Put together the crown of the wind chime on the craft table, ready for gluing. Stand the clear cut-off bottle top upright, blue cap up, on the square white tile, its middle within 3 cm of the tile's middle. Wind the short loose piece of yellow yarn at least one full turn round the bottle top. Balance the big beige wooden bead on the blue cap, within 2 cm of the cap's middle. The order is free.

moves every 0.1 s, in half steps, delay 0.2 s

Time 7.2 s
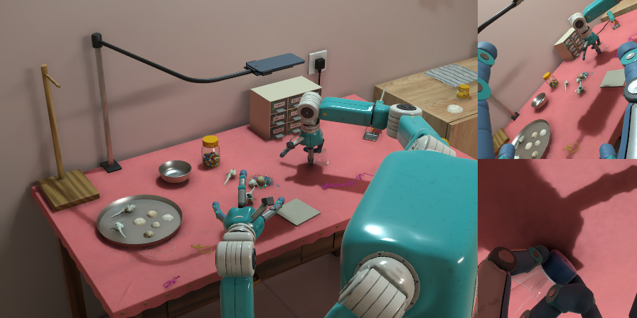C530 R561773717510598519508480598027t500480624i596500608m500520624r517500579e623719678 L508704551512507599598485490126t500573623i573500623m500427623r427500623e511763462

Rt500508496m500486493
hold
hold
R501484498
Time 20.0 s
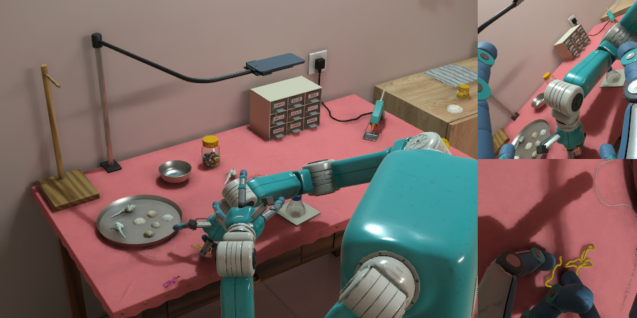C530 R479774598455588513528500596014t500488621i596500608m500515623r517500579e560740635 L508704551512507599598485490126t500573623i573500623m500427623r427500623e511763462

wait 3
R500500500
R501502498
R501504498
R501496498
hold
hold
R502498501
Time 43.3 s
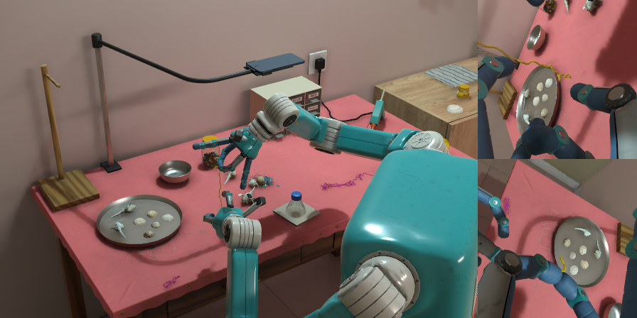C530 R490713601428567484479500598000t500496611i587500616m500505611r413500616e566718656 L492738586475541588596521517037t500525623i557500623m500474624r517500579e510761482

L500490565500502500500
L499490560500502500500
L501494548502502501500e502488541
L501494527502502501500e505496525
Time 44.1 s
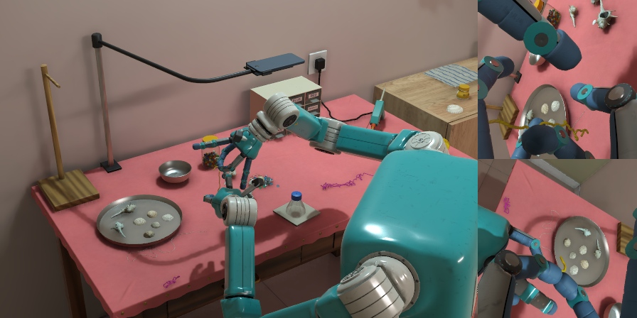C530 R490713601428567484479500598000t500496611i587500616m500505611r413500616e566718656 L491736605478541588597521515037t500525623i557500623m500474624r517500579e508756497

Lt500486500i485500500m500509501
Lt500486501i483500500
Lt500484500m500509501
Lt500490498m500510499
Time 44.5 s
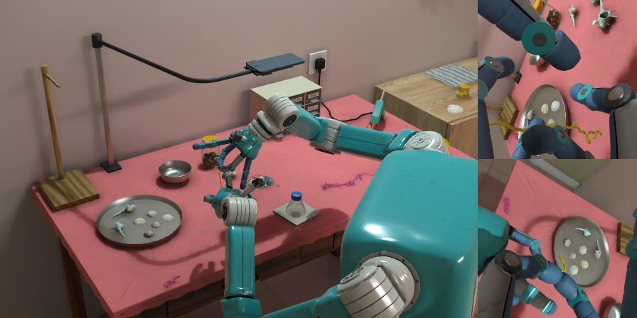C530 R490713601428567484479500598000t500496611i587500616m500505611r413500616e566718656 L491736605478541588597521515034t500523623i554500624m500476624r517500579e508756497

Lm500512497
Lt500497499m500511497
hold
hold
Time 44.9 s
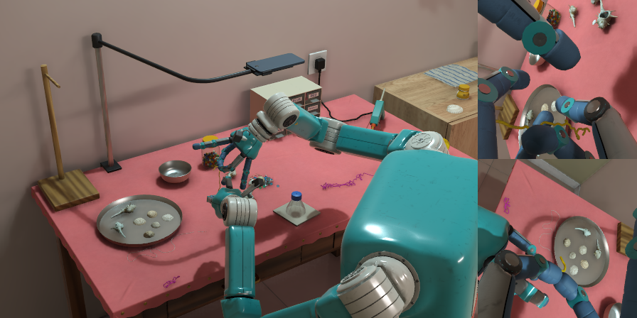C530 R490713601428567484479500598000t500496611i587500616m500505611r413500616e566718656 L491736605478541588597521515006t500506622i541500623m500487624r517500579e508756497

hold
L500486479501500496500
L499476457502500491500
L499468439506500487500
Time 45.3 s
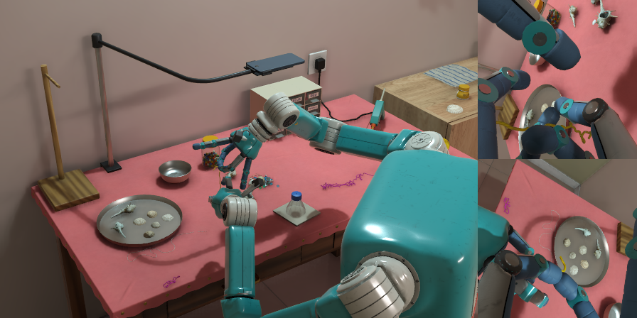C530 R490713601428567484479500598000t500496611i587500616m500505611r413500616e566718656 L491736605478541588597521515000t500506623i540500623m500494622r517500579e508756497

L497464429507500485500
L497462426507500485500e495508456
L497462429506500484500e497506461
L499466439506500487500e496502465
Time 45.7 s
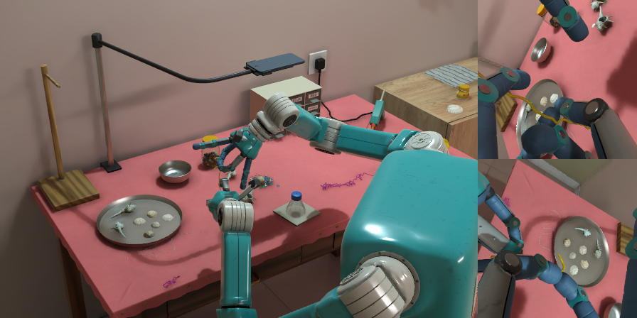C530 R490713601428567484479500598000t500496611i587500616m500505611r413500616e566718656 L491730593481540590598512515000t500506623i540500623m500494622r517500579e506757489

L497472451503500490500e496500471
L499484473502500494500
hold
L501498498
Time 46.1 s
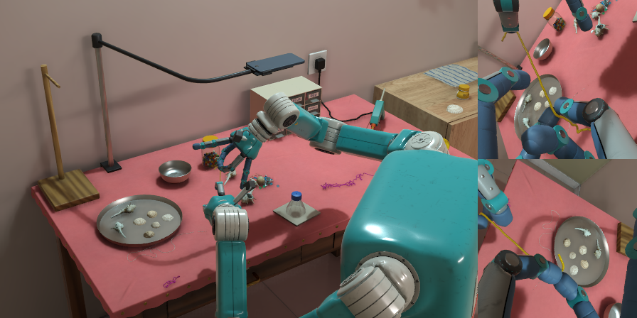C530 R490713601428567484479500598000t500496611i587500616m500505611r413500616e566718656 L490724579485538591599501516000t500506623i540500623m500494622r517500579e506758481

hold
hold
Li488500501
Li492500503
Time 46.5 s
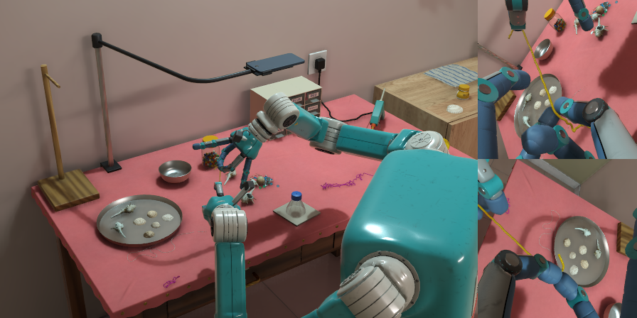C530 R490713601428567484479500598000t500496611i587500616m500505611r413500616e566718656 L490723578485537592599500516000t500506623i540500623m500494622r517500579e506758481

Li492500503
Li490500501
Li487500499
Li486500498
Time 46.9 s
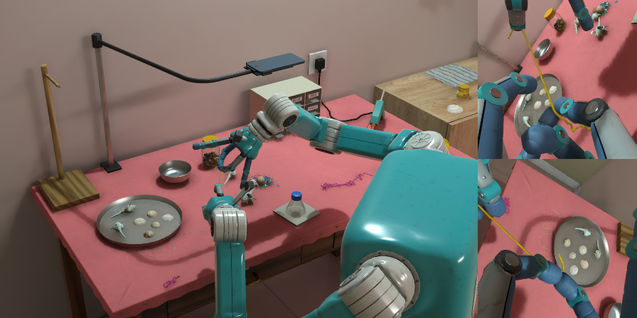C530 R490713601428567484479500598000t500496611i587500616m500505611r413500616e566718656 L490723578485537592599500516000t500506623i533500626m500494622r517500579e506758481

L503496500i486500497
Li489500498
hold
hold
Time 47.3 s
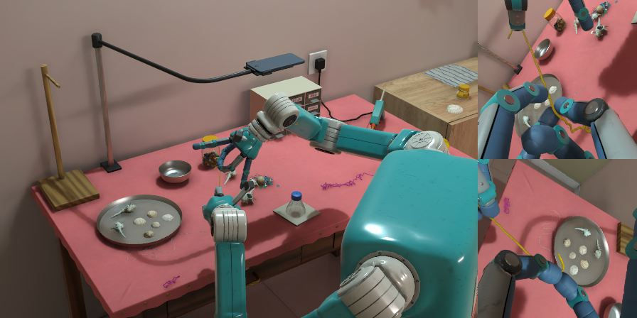C530 R490713601428567484479500598000t500496611i587500616m500505611r413500616e566718656 L490723578485537592599500516000t500506623i519500625m500494622r517500579e506758481

hold
hold
hold
hold
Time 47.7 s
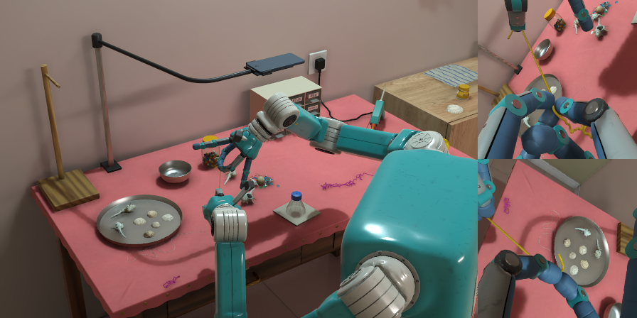C530 R490713601428567484479500598000t500496611i587500616m500505611r413500616e566718656 L490723578485537592599500516000t500506623i513500624m500494622r517500579e506758481

L501508490
L500518479503500500500
L500526469504500501500
L501530467506500502500
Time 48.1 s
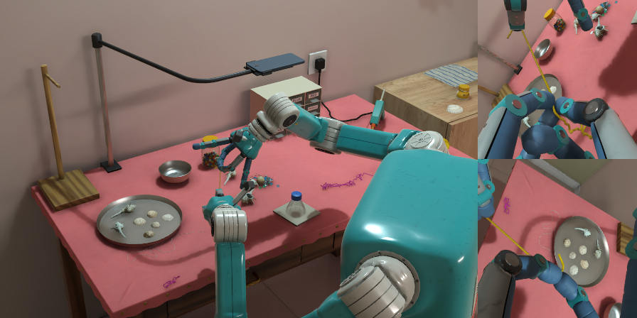C530 R490713601428567484479500598000t500496611i587500616m500505611r413500616e566718656 L490724577485537592599500516000t500506623i513500624m500494622r517500579e506758480

L501534467507500501500
L501538467506500500500
L500540469504500501500
L500538472506500502500
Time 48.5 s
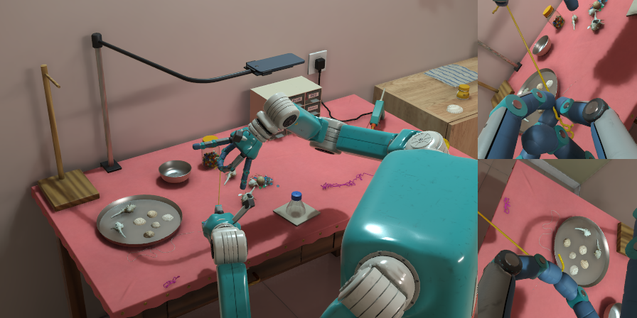C530 R490713601428567484479500598000t500496611i587500616m500505611r413500616e566718656 L490731571485533593599500516000t500506623i512500624m500494622r517500579e512764471

L501534477
L501526483503498500500e531518479
L502514491503500500500
hold
